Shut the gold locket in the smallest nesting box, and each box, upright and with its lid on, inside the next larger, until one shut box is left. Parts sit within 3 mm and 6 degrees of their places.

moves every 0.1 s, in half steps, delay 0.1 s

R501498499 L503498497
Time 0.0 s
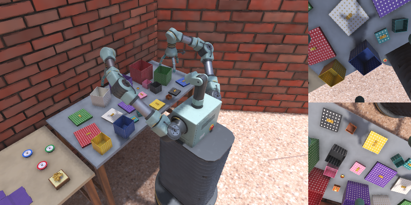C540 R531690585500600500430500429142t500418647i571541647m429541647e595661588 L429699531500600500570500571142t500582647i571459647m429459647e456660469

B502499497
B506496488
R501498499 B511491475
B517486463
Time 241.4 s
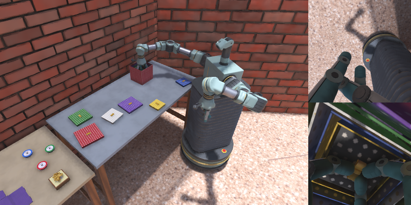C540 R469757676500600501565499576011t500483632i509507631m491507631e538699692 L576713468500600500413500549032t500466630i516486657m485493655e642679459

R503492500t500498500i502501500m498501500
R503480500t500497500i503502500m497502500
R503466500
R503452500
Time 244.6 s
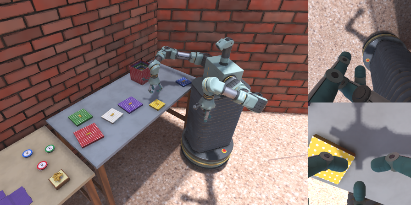C540 R501758588500600501565499576035t500474633i522513633m478513632e527698656 L576713468500600500413500549032t500466630i516486657m485493655e642679459

R534536414
R525526438
R518516460
R511508480
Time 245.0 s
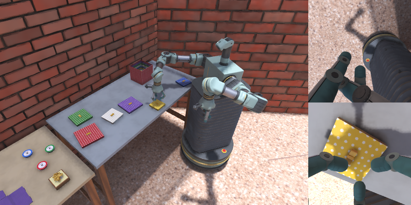C540 R506764574500600501565499576035t500474633i522513633m478513632e526704642 L576714468500600500413500549032t500466630i516486657m485493655e642679459

hold
hold
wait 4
R499498504
hold
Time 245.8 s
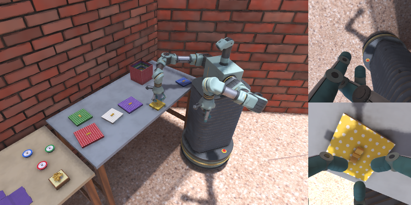C540 R507765572500600500565500576035t500474633i522513633m478513632e526705640 L576713468500600500413500549032t500466630i516486657m485493655e642679459

hold
hold
hold
R503512503
R503528503
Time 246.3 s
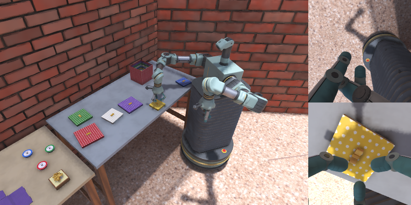C540 R507765572500600500565500576035t500474633i522513633m478513632e526705640 L576713468500600500413500549032t500466630i516486657m485493655e642679459

R503544503
R503548503
R503538503
R501528501
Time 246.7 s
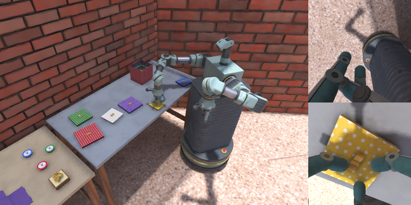C540 R507772572500600500565499576035t500474633i522513633m478513632e525709640 L576713468500600500413500549032t500466630i516486657m485493655e642679459

hold
hold
hold
hold
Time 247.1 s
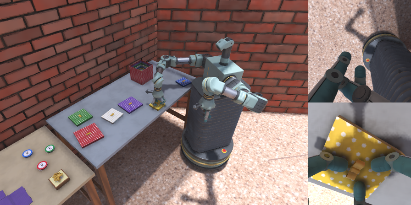C540 R507775572500600500566500576035t500474633i522513633m478513632e525711640 L576713468500600500413500549032t500466630i516486657m485493655e642679459

Rt500506500i496498500m504498500
R502498504
Ri496498500m504498500
Rt500503500i496498500m504498500
Rt500503500i496498500m504498500
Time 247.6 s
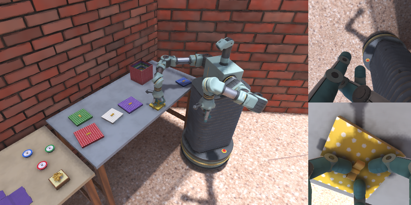C540 R507775572500600500565500576026t500480633i518511633m482511632e525711640 L576713468500600500413500549032t500466630i516486657m485493655e642679459

Rt500503500i496498500m504498500
R501500501t500503500i496498500m504498500
R501502501t500504500i496497500m504497500
R501504501t500499500i500499500m500499500
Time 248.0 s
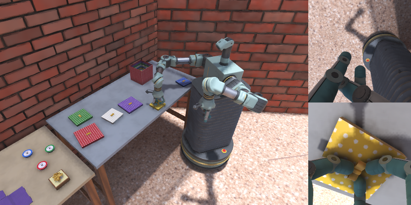C540 R507775572500600500566500576017t500483633i514509633m486509633e525711640 L576713468500600500413500549032t500466630i516486657m485493655e642679459

R503506503t500501499i497498498m502498498
Rt500503497i494496496m505496496
Rt500505497i493495495m507496495
hold
Rt500505498m505495497
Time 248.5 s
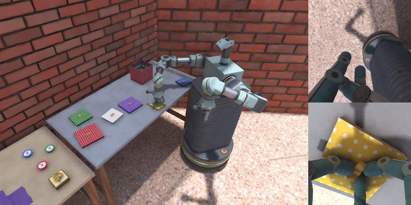C540 R507776572500600500566500576013t500483631i511508631m489508631e525711640 L576713468500600500413500549032t500466630i516486657m485493655e641679459

Ri496495497
R501504501m502495498
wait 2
R501486501i497494497m502494497
R501472501
R501438501
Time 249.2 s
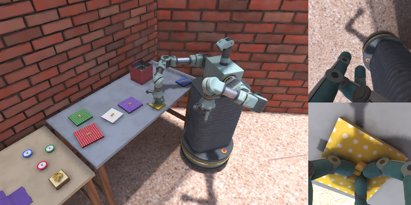C540 R507775572500600500565500576012t500484631i510508631m490508631e525711640 L576713468500600500413500549032t500466630i516486657m485493655e641679459

R502406507
R495378526
R485372551t500506497i498494497
R470390587
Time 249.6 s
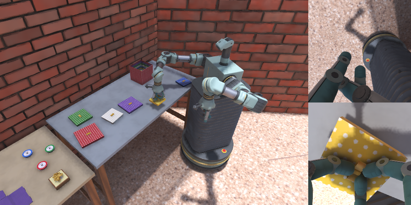C540 R506760574500600500566500576012t500483631i510508631m490508631e526702641 L576713468500600500413500549032t500466630i516486657m485493655e642679459

R457416616m501494497
R452436636500498500500
R450446642
R451448643i499493497m501494498
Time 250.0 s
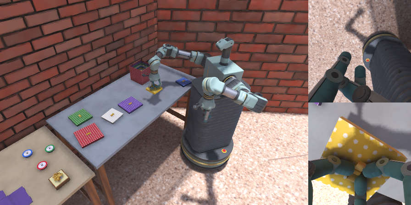C540 R499746593500600500565500576012t500483631i510508631m490507631e528692655 L576713468500600500413500549032t500466630i516486657m485493655e642679459

R451448643
R450448642
R448450643
R448450643
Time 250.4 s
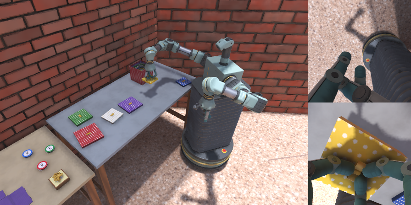C540 R490737617500600500565500576011t500483632i510507631m490507631e533686671 L576713468500600500413500549032t500466630i516486657m485493655e642679459

R450450645
R451448643
R451448643
R450448642500498500500
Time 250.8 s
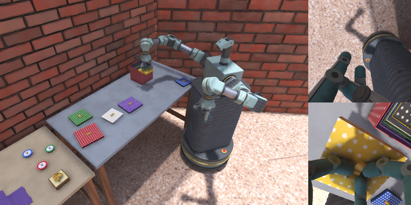C540 R481729641500600500565500576011t500483632i510507631m490507631e538682681 L576713468500600500413500549032t500466630i516486657m485493655e642679459

R450454642
R451480640
R455514630i499493498m500493498
R466562597
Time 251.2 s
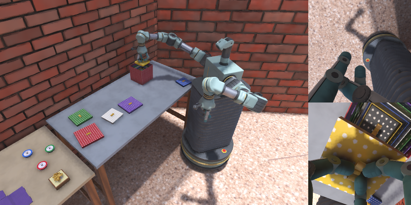C540 R472723666501600499564500576011t500483632i510507631m490507631e539679681 L576713468500600500413500549032t500466630i516486657m485493655e642679459

R481598559
R494610527
R500598511
R503572503
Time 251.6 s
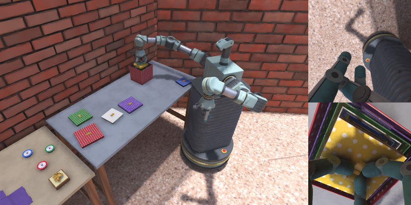C540 R468739676501600500564500577011t500483632i510507631m490507631e537687684 L576713468500600500413500549032t500466630i516486657m485493655e642679459

R504548498
R504524498
hold
R503500500
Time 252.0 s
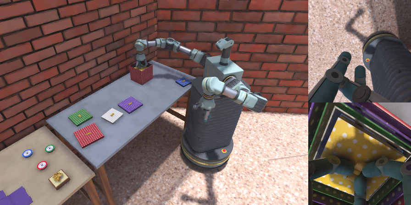C540 R468747676500600500564500577011t500483632i510507631m490507631e537693688 L576713468500600500413500549032t500466630i516486657m485493655e642679459

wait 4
R504498498
hold
hold
hold
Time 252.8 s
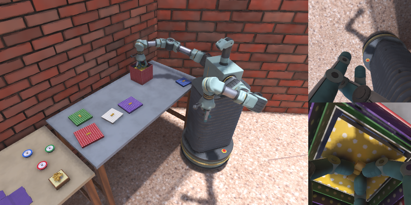C540 R468747676500600500564500577011t500483632i510507631m490507631e538693688 L576713468500600500413500549032t500466630i516486657m485493655e642679459

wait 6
R506500500501500499500
R507502501504500498500
R507506501
R506508503
R504512501
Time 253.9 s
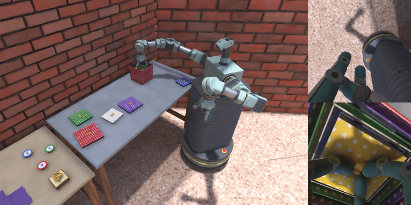C540 R469748676501600502564498577011t500483632i510507631m490507631e538693688 L576713468500600500413500549032t500466630i516486657m485493655e642679459

R506512500
R504512498
R504512498
R504512498
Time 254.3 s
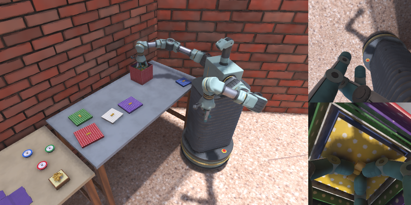C540 R469751676501600502564498577011t500483632i510507631m490507631e538694689 L576713468500600500413500549032t500466630i516486657m485493655e642679459

R503512500
R504512501
R504512501
R504512501
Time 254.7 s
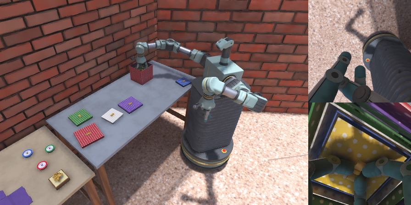C540 R469753676501600502564498577011t500483632i510507631m490507631e538695690 L576713468500600500413500549032t500466630i516486657m485493655e642679459

R501512501
R501508501
hold
hold
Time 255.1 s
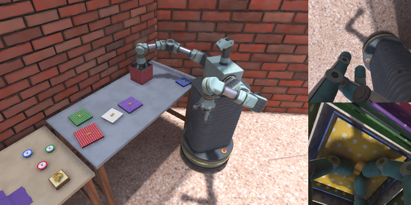C540 R469755676501600501564498577011t500483632i510507632m490507631e538697690 L576713468500600500413500549032t500466630i516486657m485493655e642679459

Ri499496497m501496498
R503494500t500503498i500497499m500498499
R503480500t500499500i501500500m499500500
R503458500t500498500i502501500m498501500
R503430500t500497500i503502500m497501500
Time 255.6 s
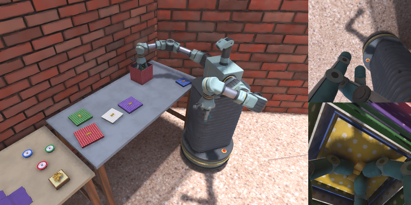C540 R469754676501600501564498577013t500482632i510507632m490507631e538696690 L576713468500600500413500549032t500466630i516486657m485493655e642679459

R504410501t500496500i504502500m496502500
R503406500t500495500i507504500m493504500
R503416500t500498500i507503501m493503501
R503438500
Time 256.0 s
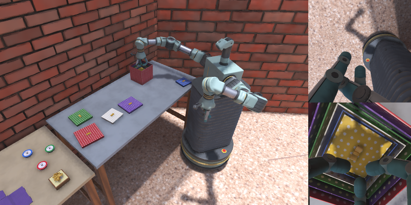C540 R469740676501600501564498577024t500477632i516510631m484510631e538690687 L576713468500600500413500549032t500466630i516486657m485493655e642679459

R503456500
R503476500t500500501
hold
R504496501
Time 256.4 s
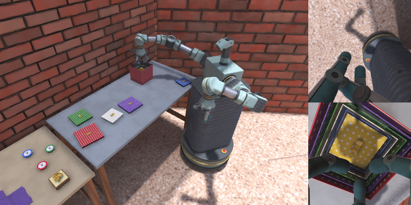C540 R469733676501600501564498577029t500477633i519512632m481511632e538685684 L576713468500600500413500549032t500466630i516486657m485493655e642679459

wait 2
B500500499
B498502492
B493506478
B489511463
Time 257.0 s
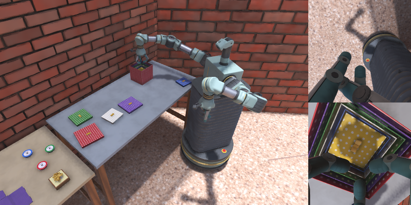C540 R470733677501600502565498576029t500477633i520512632m481511632e539685685 L575713469500600500413500549032t500466630i516486657m485493655e641679459

R510494501500500500500 B485515449
B482519439
R504496498 B480521432
B479522429
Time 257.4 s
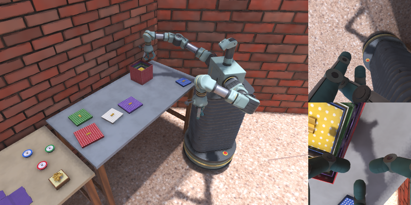C540 R490733697502600501575498566029t500477633i520512632m481511632e560685694 L565713475500600500421500561032t500466630i516486657m485493655e629679456

B480521429
B481520433
B483517441
B486514453
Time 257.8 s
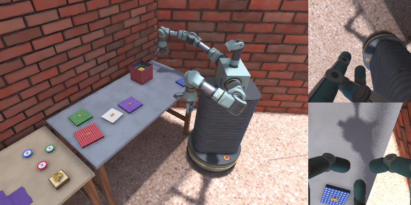C540 R525733719502600501587498549029t500477633i520512632m481511632e592685702 L552713487500600500436500577032t500466630i516486657m485493655e610679455

B490510467
B495505482
hold
hold
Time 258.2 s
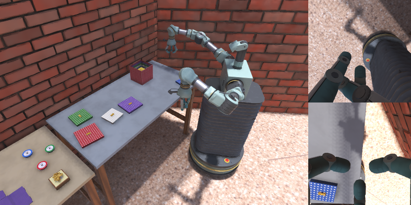C540 R544733727502600501592498539029t500477633i520512632m481511632e608685703 L546713494500600500444500583032t500466630i516486657m485493655e600679457

hold
hold
hold
hold
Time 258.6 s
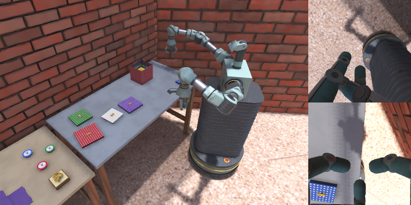C540 R544733728502600501592498539029t500477633i520512632m481511632e609685704 L545713495500600500444500583032t500466630i516486657m485493655e600679457

hold
hold
hold
hold
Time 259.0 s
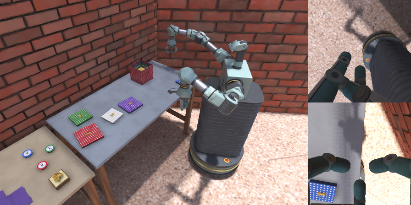C540 R544733728502600501592498539029t500477633i520512632m481511632e609685704 L546713494500600500444500583032t500466630i516486657m485493655e600679456

hold
R512506478500510500500t500497499i503501500m497502500
R520516455500522500500
R532530428500538500500
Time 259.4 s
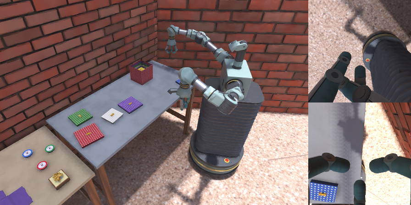C540 R544734726502600501593497537032t500476632i521512632m479512632e609685704 L546713494500600500444500583032t500466630i516486657m485493655e600679456

R539538408499548501500t500499500
R547546388499558501500
R552552374500566503500
R556556364499572501500
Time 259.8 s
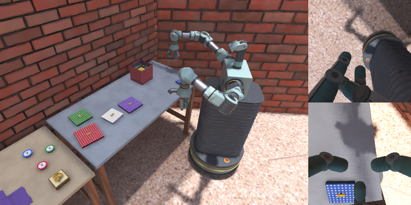C540 R551741710502600500600498509036t500474632i522513632m478513632e619688712 L546713494500600500444500583032t500466630i516486657m485493655e600679456

R558558359499574501500
R559558358499574501500
R559560358499574501500
R558558362499574501500
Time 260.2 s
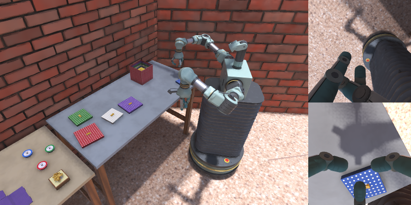C540 R560751687501600500594500467036t500474632i522513632m478513632e624695716 L546713494500600500444500583032t500466630i516486657m485493655e600679456

R556556367499572501500
R550550379499564499500
R543544398499554499500
R533532421499542499500
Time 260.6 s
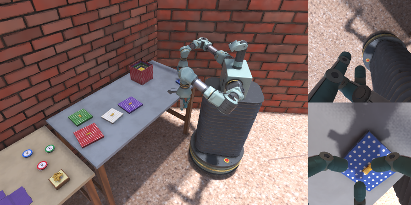C540 R569761664500600501574500433036t500474632i522513632m478513632e619703715 L546713494500600500444500583032t500466630i516486657m485493655e600679457

R525522444499530501500
R516512466499520501500
hold
hold
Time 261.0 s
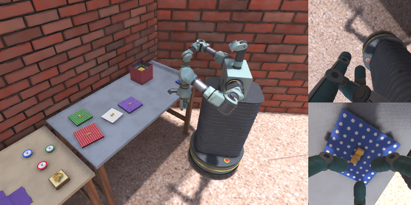C540 R573765655500600500561500421036t500474632i522513632m478513632e613707713 L546713494500600500444500583032t500466630i516486657m485493655e600679457

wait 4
R501498501
R500498503
hold
hold
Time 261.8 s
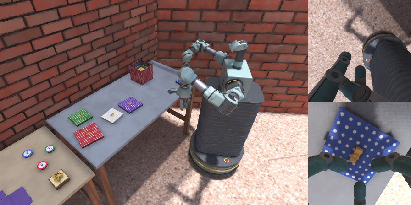C540 R573765655500600500561500420036t500474632i522513632m478513632e613707712 L546713494500600500444500583032t500466630i516486657m485493655e600679456

hold
R503514500
R503530500
R504546501500498500500
